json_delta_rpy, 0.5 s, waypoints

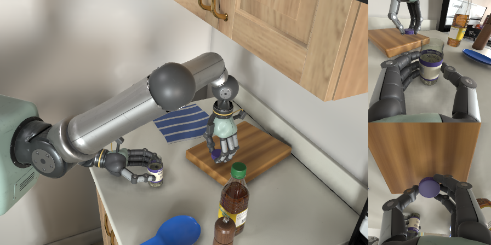R 412 -565 75, -1 -1 -100, -49 -87 1, 39, tips 0 -30 144, 23 17 146, 0 28 146, -23 15 146. L 286 -393 47, 18 -97 -15, -98 -19 0, 39, tips 0 30 145, 23 -27 147, 0 -27 147, -23 -27 147. Camera -509 -763 810, 79 27 -55, 34 -94 3

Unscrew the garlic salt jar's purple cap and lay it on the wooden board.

{"right": {"position": {"x": 14.4, "y": -24.9, "z": -23.5}, "rotation": {"roll": -0.5, "pitch": -0.7, "yaw": -9.4}, "grip": 0.20, "thumb": {"thumb_x": 0.0, "thumb_y": 23.9, "thumb_z": -8.0}, "index": {"index_x": 0.0, "index_y": -12.8, "index_z": -4.8}, "middle": {"middle_x": 0.0, "middle_y": -13.3, "middle_z": -3.4}, "ring": {"ring_x": 0.0, "ring_y": -11.7, "ring_z": -4.8}}, "left": {"position": {"x": -0.3, "y": -0.1, "z": 0.1}, "grip": 0.19, "thumb": {"thumb_x": 0.0, "thumb_y": -25.0, "thumb_z": -8.7}, "index": {"index_x": 0.0, "index_y": 12.7, "index_z": -3.1}, "middle": {"middle_x": 0.0, "middle_y": 12.0, "middle_z": -3.5}, "ring": {"ring_x": 0.0, "ring_y": 12.0, "ring_z": -3.5}}}
